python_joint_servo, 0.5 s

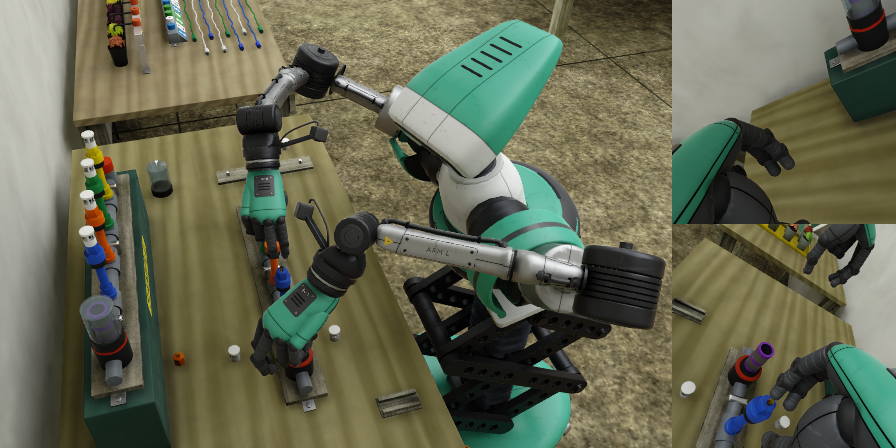R joints 133 35 -90 97 124 -64 -13, 491 30 209, -4 5 -100, 22 98 4, 27, tips 15 25 125, 24 68 127, 6 66 125, -10 42 57, -22 40 53. L joints 14 131 25 113 103 -67 61, 531 291 240, 4 -1 -100, -94 -35 -3, 48, tips 15 -14 125, 24 -76 126, 6 -79 125, -10 -40 66, -21 -39 59. Torso joints 116. Base. Camera 612 865 1001, -19 -72 -67, -96 27 -1
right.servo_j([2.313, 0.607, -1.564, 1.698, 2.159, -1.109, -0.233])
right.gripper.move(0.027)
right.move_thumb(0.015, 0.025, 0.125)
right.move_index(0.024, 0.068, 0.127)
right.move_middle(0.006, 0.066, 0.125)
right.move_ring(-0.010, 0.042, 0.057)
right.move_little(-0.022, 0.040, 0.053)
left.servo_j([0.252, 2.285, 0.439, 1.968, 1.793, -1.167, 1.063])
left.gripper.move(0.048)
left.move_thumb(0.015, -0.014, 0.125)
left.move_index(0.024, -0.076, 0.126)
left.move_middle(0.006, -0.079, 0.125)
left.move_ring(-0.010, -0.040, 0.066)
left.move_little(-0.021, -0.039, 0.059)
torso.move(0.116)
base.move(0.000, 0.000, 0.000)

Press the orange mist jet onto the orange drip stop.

right.servo_j([2.413, 0.979, -1.566, 1.932, 2.142, -1.199, -0.126])
right.gripper.move(0.037)
right.move_thumb(0.015, 0.021, 0.124)
right.move_index(0.024, 0.073, 0.126)
right.move_middle(0.006, 0.072, 0.125)
right.move_ring(-0.010, 0.040, 0.065)
right.move_little(-0.021, 0.039, 0.057)
left.servo_j([-0.255, 2.558, 0.835, 1.736, 1.630, -1.333, 1.595])
left.gripper.move(0.031)
left.move_thumb(0.015, -0.023, 0.124)
left.move_index(0.024, -0.071, 0.125)
left.move_middle(0.006, -0.072, 0.125)
